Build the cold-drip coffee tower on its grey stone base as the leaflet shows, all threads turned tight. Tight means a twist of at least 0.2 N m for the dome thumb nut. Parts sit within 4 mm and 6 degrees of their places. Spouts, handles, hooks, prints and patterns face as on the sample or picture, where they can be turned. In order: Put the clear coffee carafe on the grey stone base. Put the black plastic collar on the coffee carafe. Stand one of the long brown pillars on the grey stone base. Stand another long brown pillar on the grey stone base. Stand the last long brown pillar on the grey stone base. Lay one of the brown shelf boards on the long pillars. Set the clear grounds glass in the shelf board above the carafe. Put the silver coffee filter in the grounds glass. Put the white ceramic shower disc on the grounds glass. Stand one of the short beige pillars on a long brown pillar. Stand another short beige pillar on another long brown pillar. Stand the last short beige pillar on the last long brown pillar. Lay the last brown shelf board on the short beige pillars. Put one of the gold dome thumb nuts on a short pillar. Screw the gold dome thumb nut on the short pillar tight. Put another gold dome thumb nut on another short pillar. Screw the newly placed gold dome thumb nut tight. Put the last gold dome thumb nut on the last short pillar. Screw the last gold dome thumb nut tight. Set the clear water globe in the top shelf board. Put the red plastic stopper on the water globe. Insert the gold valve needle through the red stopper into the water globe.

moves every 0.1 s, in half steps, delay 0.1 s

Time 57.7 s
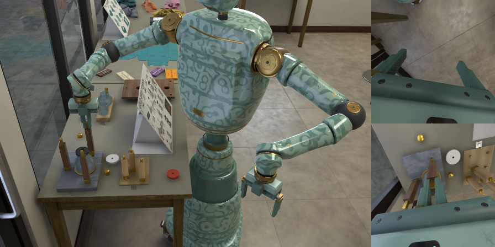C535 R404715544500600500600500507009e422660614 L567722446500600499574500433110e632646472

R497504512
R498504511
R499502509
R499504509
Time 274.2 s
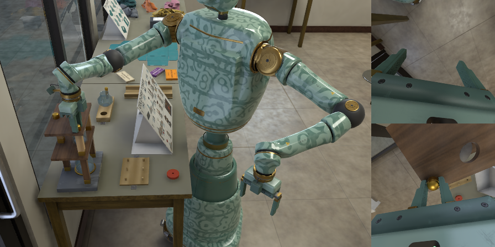C535 R406689507500600500531500595025e432652572 L567722449500600499574500432110e631645473

R500510500500592500500
R500510500500594500500
R500510500501594498500
R500510500501594498500
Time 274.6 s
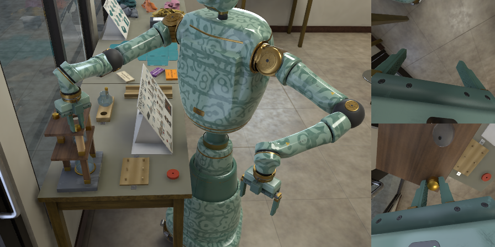C535 R406689507500600500579500561025e431651573 L567722449500600499574500432110e631645473

R500510500500592500500
R500510500500586500500
R500510500498578499500
R500510500499564497500
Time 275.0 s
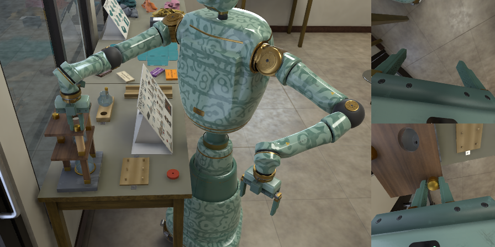C535 R406689507499600500600501500025e430649574 L567722449500600499574500432110e631645473

R500510500501552498500
R500510500501544498500
R500510500500540500500
R500510500500538500500
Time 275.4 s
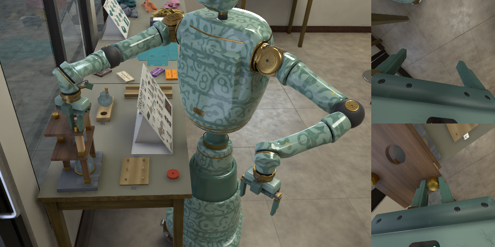C535 R406690507500600500592500460025e429648574 L567722449500600499574500432110e631645473

R500510500501538498500
R500510500501538498500
R500510500500538500500
R500510500500534500500
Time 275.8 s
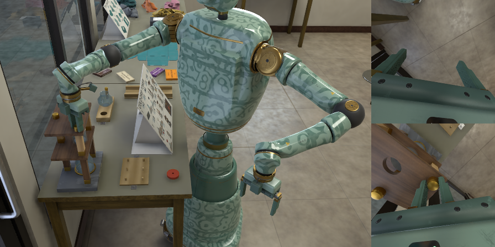C535 R406690507500600500580500439025e429647574 L567722449500600499574500432110e631645473

R500508500500524500500
R500500500500490500500
hold
hold
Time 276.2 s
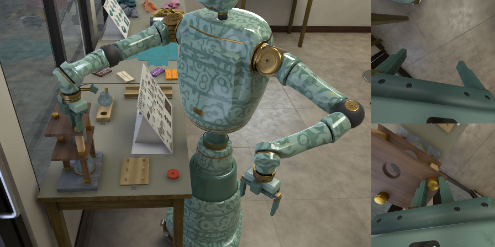C535 R406690507500600500577500436025e429647575 L566722448500600499574500432110e631645473

hold
hold
R500500500500510500500
R500500500500520500500
R500500500500524500500
